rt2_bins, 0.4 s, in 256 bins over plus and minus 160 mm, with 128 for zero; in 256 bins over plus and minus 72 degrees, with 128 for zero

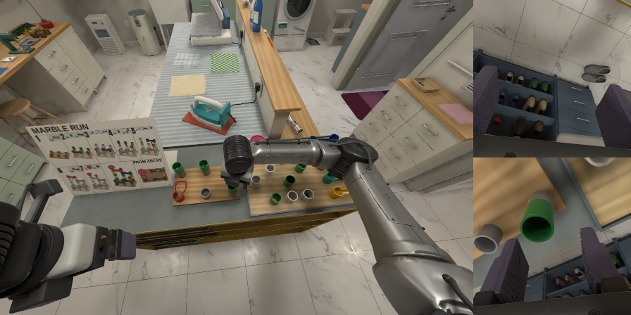R 445 -94 144, 1 0 -100, -55 -83 0, 52. L 300 205 339, 0 0 -100, 0 -100 0, 94. Base. Head -18 57. Camera 226 -21 657, 51 -17 -84, -31 -95 0

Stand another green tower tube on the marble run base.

0 105 90 115 128 128 100 114 128 128 128 128 128 128 0 128 128 128 128 128
